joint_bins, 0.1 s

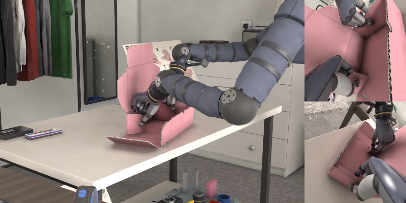R joints 51 25 -63 78 76 -68 -48, 532 -54 47, 2 -10 -99, 3 99 -10, 0, tips 16 35 123, 18 52 120, 6 45 59, -10 43 56, -22 42 51. L joints 24 32 -39 96 36 -44 -22, 578 134 39, 40 6 -91, -57 80 -20, 0, tips 15 -44 121, 16 -55 124, 6 -45 62, -10 -43 56, -22 -42 51. Torso joints 719. Base. Camera -44 1423 413, 40 -89 -21, -91 -41 0

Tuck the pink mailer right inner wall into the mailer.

128 128 128 127 128 128 127 0 128 125 130 128 132 131 128 128 128 128 128 128 128 128 128 128 128 128 128 128 128 128 0 128 128 128 128 128 128 128 128 128 128 128 128 128 128 128 128 128 128 128
